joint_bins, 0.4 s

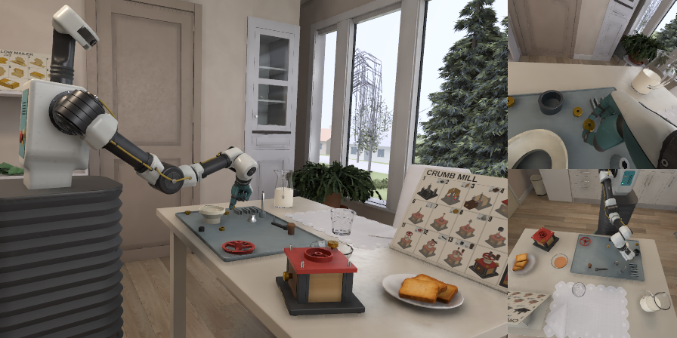R joints 53 -7 59 29 -84 -27, 642 -46 808, -20 24 -95, 76 65 0, 10, tips 16 27 124, 15 60 125, 7 44 64, -10 41 57, -21 41 52. Torso joints 275. Base. Camera -195 -1233 1143, 62 78 -12, 78 -62 3

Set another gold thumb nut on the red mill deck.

113 150 172 132 109 161 0 128 128 128 128 128 128 128 129 127 128 128 128 128 129 128 128 128 128 128
